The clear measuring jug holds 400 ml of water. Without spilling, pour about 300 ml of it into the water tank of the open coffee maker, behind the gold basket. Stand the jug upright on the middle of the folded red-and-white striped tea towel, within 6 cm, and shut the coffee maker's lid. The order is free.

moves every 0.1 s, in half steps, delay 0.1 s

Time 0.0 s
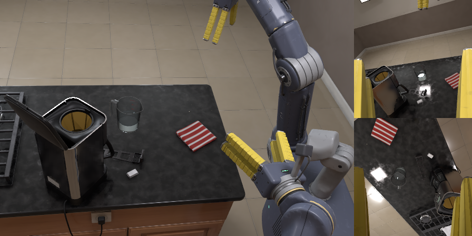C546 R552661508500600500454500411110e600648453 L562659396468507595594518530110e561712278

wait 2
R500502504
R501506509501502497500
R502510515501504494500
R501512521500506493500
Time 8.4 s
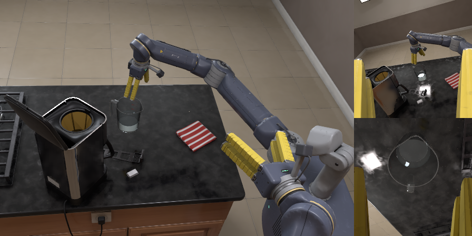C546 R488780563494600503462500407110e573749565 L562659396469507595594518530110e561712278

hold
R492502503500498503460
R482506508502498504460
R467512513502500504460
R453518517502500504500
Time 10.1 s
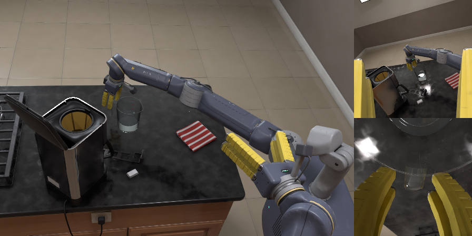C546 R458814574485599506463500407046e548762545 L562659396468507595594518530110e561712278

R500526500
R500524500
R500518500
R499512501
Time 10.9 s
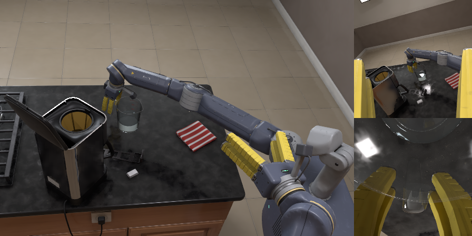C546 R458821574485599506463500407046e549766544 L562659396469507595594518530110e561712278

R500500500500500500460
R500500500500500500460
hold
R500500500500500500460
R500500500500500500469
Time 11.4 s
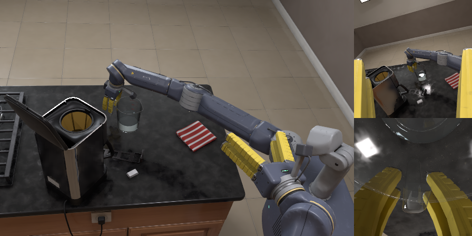C546 R458821574485599506463500407018e549766544 L562659396469507595594518530110e561712278

hold
hold
hold
hold
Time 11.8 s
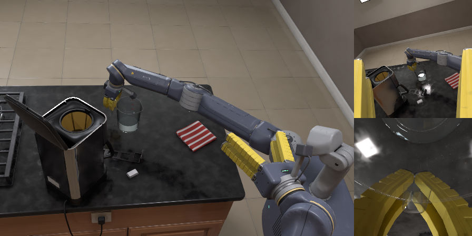C546 R458821574485599506463500407000e549766544 L562659396469507595594518530110e561712278

R504494498
R510488495498500496500
R518478495497500492500
R522470490495500490500
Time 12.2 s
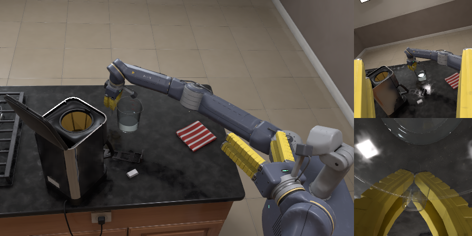C546 R459819574486599505463500407000e549766545 L562659396469507595594518530110e561712278

R528464490495500488500
R535464488495500485500
R535464485493500486500
R537466485493500486500
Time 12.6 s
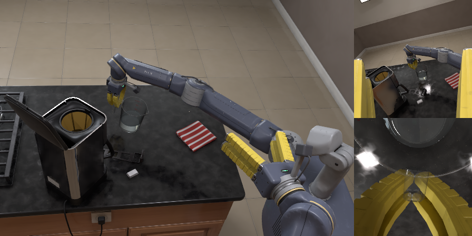C546 R465812571495600502463500407000e550761547 L562659396469507595594518530110e561712278

R532464488495498488500
R522460487497494492500
R512460489497484495500
R508468494498476496500
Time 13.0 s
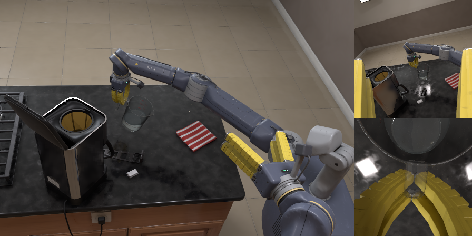C546 R471805569501600500466500406000e553757550 L562659396469507595594518530110e561712278

R502474494500472497500
R502480494500476497500
R502486494498482496500
R501492496498488496500
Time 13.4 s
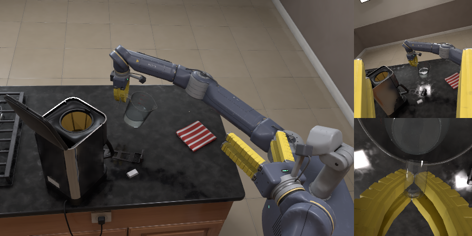C546 R471800568502600500484500401000e554754550 L562659396469507595594518530110e561712278

R500496497
hold
hold
R501496499500496494500
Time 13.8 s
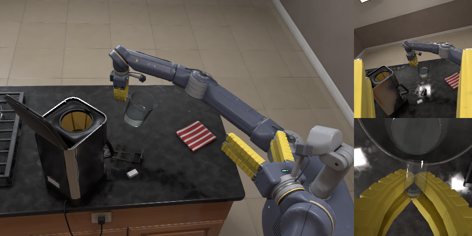C546 R471800568503600499488500401000e553753550 L562659396469507595594518530110e561712278

R503494497500490494500
R501492493500482494500
R501490493500474494500
R502490491500468494500
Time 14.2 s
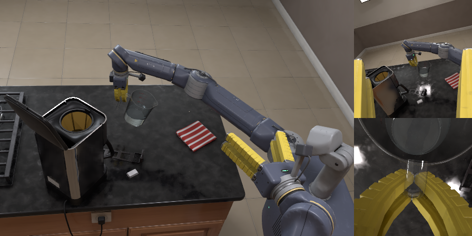C546 R471800567505600500497500400000e552752549 L562659396468507595594518530110e561712278

R501492490500464494500
R502492489500462494500
R502492489501462493500
R503494487502462494500
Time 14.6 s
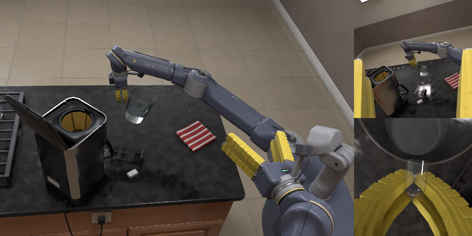C546 R472798565508600502527500404000e551750548 L562659396469507595594518530110e561712278

R505496488502464494500
R505496488502464494500
R506496487501462493500
R506496487502462494500
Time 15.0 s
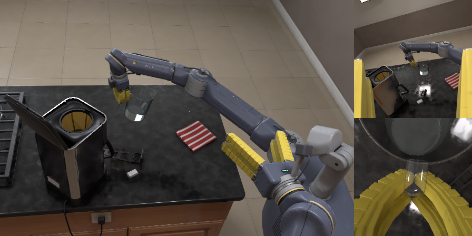C546 R472798562509599505553499415000e552748549 L562659396469507595594518530110e561712278

R509498490504462493500
R512498489505462494500
R513498488504462496500
R513498488504462496500
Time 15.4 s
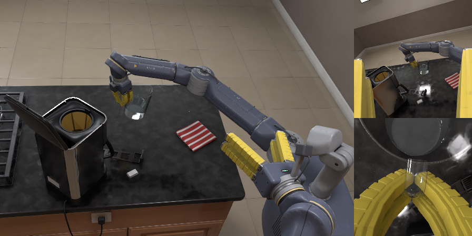C546 R475798560510599510575500433000e555748551 L562659396469507595594518530110e561712278

R514498491505462494500
R514498491505464494500
R516498491505464497500
R519500493505462497500
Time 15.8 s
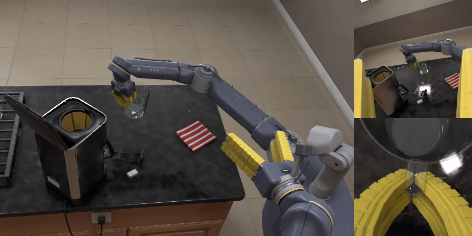C546 R478799557508598515590499456000e559747555 L562659396469507595594518530110e561712278

R521500494505462497500
R521500494505462497500
R522500496507462498500
R523500499507462498500
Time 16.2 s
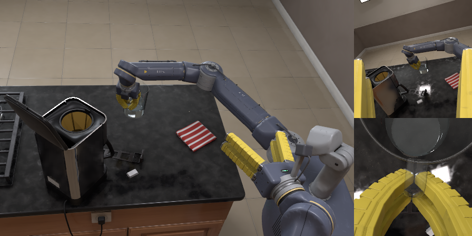C546 R482799557504598520599499484000e565747559 L562659396469507595594518530110e561712278

R524500500507464498500
R524500503507464498500
R526502504506462500500
R526502507506462500500
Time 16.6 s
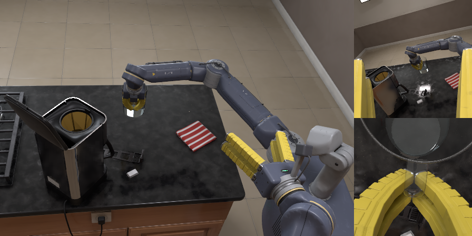C546 R487800557499597524600499508000e570747563 L562659396469507595594518530110e561712278

R527502508507462501500
R526502510506462502500
R526502513506464502500
R525504517506464502500
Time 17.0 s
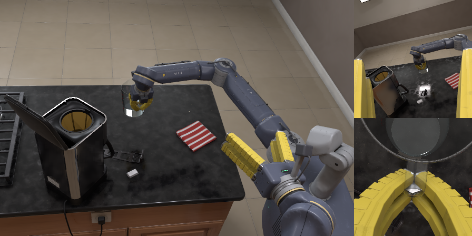C546 R492801559491596525594499535000e579748568 L562659396469507595594518530110e561712278

R525504520506462502500
R527504521507462504500
R524504524506462505500
R523504526504462504500
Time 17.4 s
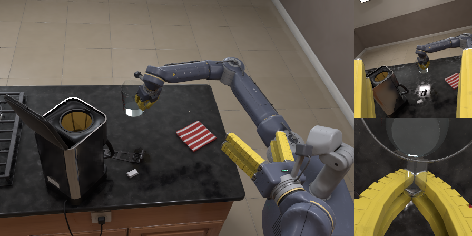C546 R498803563483595524580499560000e589749573 L562659396469507595594518530110e561712278

R521504527504462504500
R520506531504464504500
R519506533504464504500
R516506536504462504500
